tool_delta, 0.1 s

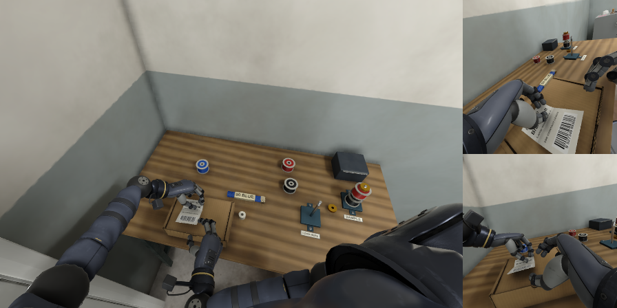R -111 665 239, -47 55 70, 61 -37 70, 44, tips 15 17 124, 23 75 125, 6 75 125, -10 40 66, -21 39 59. L -128 712 354, 38 91 -19, -75 18 -63, 13, tips 15 -33 125, 24 -61 125, 7 -61 125, -10 -40 66, -21 -39 59. Base. Head -24 50. Camera 803, 0 76 64, 100 0 0

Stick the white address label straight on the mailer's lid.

R510520473512507491498t500502500i500500500m500500500r500500500l501500500 L501504492500500500504t494503500i500500500m500500500r500500500l500500500 B500500500
